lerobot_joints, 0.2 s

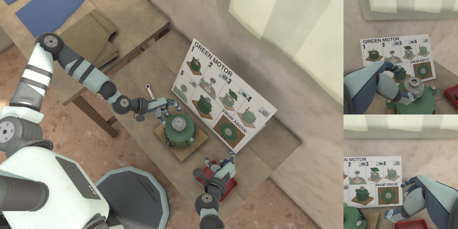R joints 135 59 14 129 -5 31 -12, 497 -203 233, 31 68 -67, 91 -42 0, 48, tips 12 -2 103, 12 81 104, 6 36 62, -8 34 55. L joints 97 43 53 124 -1 42 -22, 484 27 193, 14 -72 -68, -99 -14 -6, 62, tips 12 -2 105, 20 -76 106, 5 -77 105, -8 -34 56. Torso joints 768. Base. Camera 318 -271 1136, 17 30 -94, 75 -66 -8
{"right_j1.pos": 134.7, "right_j2.pos": 59.4, "right_j3.pos": 13.9, "right_j4.pos": 129.4, "right_j5.pos": -5.1, "right_j6.pos": 30.5, "right_j7.pos": -12.0, "right_grip.pos": 59, "right_thumb_x.pos": 12.3, "right_thumb_y.pos": -1.9, "right_thumb_z.pos": 103.5, "right_index_x.pos": 12.2, "right_index_y.pos": 80.6, "right_index_z.pos": 104.3, "right_middle_x.pos": 5.5, "right_middle_y.pos": 36.2, "right_middle_z.pos": 62.0, "right_ring_x.pos": -8.2, "right_ring_y.pos": 33.7, "right_ring_z.pos": 55.0, "left_j1.pos": 97.0, "left_j2.pos": 42.6, "left_j3.pos": 52.7, "left_j4.pos": 123.7, "left_j5.pos": -0.9, "left_j6.pos": 41.6, "left_j7.pos": -21.9, "left_grip.pos": 76, "left_thumb_x.pos": 12.4, "left_thumb_y.pos": -2.4, "left_thumb_z.pos": 104.6, "left_index_x.pos": 19.7, "left_index_y.pos": -76.4, "left_index_z.pos": 105.5, "left_middle_x.pos": 4.9, "left_middle_y.pos": -76.8, "left_middle_z.pos": 105.3, "left_ring_x.pos": -8.2, "left_ring_y.pos": -33.7, "left_ring_z.pos": 55.7, "t1.pos": 767.7, "forward.pos": 0.0, "left.pos": 0.0, "turn_left.pos": 0.0}

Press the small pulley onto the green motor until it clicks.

{"right_j1.pos": 134.8, "right_j2.pos": 59.3, "right_j3.pos": 14.0, "right_j4.pos": 129.4, "right_j5.pos": -5.0, "right_j6.pos": 30.6, "right_j7.pos": -11.9, "right_grip.pos": 59, "right_thumb_x.pos": 12.4, "right_thumb_y.pos": -1.8, "right_thumb_z.pos": 103.6, "right_index_x.pos": 12.2, "right_index_y.pos": 81.1, "right_index_z.pos": 103.8, "right_middle_x.pos": 5.5, "right_middle_y.pos": 36.2, "right_middle_z.pos": 61.5, "right_ring_x.pos": -8.2, "right_ring_y.pos": 33.7, "right_ring_z.pos": 55.1, "left_j1.pos": 102.9, "left_j2.pos": 39.5, "left_j3.pos": 54.5, "left_j4.pos": 122.9, "left_j5.pos": 15.4, "left_j6.pos": 38.4, "left_j7.pos": -8.0, "left_grip.pos": 77, "left_thumb_x.pos": 12.1, "left_thumb_y.pos": -2.1, "left_thumb_z.pos": 104.3, "left_index_x.pos": 19.6, "left_index_y.pos": -77.0, "left_index_z.pos": 105.8, "left_middle_x.pos": 4.9, "left_middle_y.pos": -77.1, "left_middle_z.pos": 105.3, "left_ring_x.pos": -8.2, "left_ring_y.pos": -34.4, "left_ring_z.pos": 55.3, "t1.pos": 767.6, "forward.pos": -0.1, "left.pos": 0.0, "turn_left.pos": 0.0}
